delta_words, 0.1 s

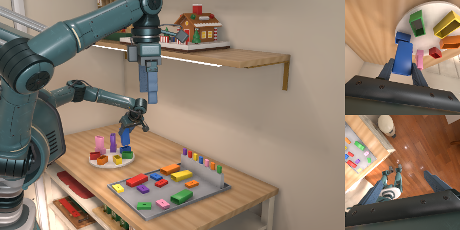R -61 197 855, 0 100 0, 24 0 -97, 110. L -243 599 1731, -44 76 48, -75 -1 -66, 46. Base. Camera 737, 0 28 96, 100 1 0

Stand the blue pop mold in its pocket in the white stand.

R right 0 L left 2 down 11 away 19 tipaway 3 tipleft 3 close 4 B500500500
